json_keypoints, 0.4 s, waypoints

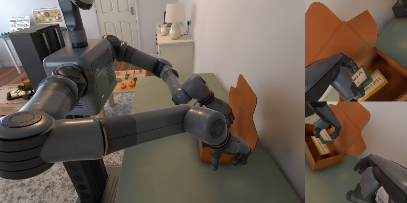R 582 -292 936, 0 0 -100, 91 42 0, 62, tips 17 7 124, 27 86 125, 6 86 125, -13 40 66. L 605 -59 895, 3 17 -99, -100 1 -3, 46, tips 16 -12 123, 26 -75 124, 6 -75 125, -14 -43 56. Base. Camera 428 -690 1406, -13 84 -53, 99 11 -6
{"right": {"points": [582.6, -291.4, 1055.6, 545.0, -309.1, 935.7, 619.8, -274.9, 935.4], "thumb": [16.6, 7.1, 123.6], "index": [27.1, 85.9, 124.7], "middle": [5.6, 86.0, 124.6], "ring": [-13.1, 40.5, 66.5]}, "left": {"points": [601.2, -79.3, 1013.6, 572.3, -58.9, 894.3, 638.5, -59.5, 896.5], "thumb": [15.7, -12.1, 123.3], "index": [26.1, -74.9, 124.3], "middle": [5.6, -74.8, 124.8], "ring": [-13.6, -43.0, 56.1]}, "base": [0.0, 0.0, 0.000]}

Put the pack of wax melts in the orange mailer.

{"right": {"points": [582.4, -290.9, 1055.8, 544.8, -308.6, 936.0, 619.6, -274.3, 935.7], "thumb": [17.0, 7.0, 123.5], "index": [27.3, 86.0, 124.7], "middle": [5.6, 86.1, 124.6], "ring": [-13.3, 40.3, 65.8]}, "left": {"points": [601.5, -77.5, 1006.0, 580.4, -57.3, 886.8, 631.4, -57.8, 888.7], "thumb": [17.5, -36.8, 119.3], "index": [25.1, -64.9, 122.4], "middle": [5.6, -61.8, 120.7], "ring": [-13.4, -42.6, 56.5]}}
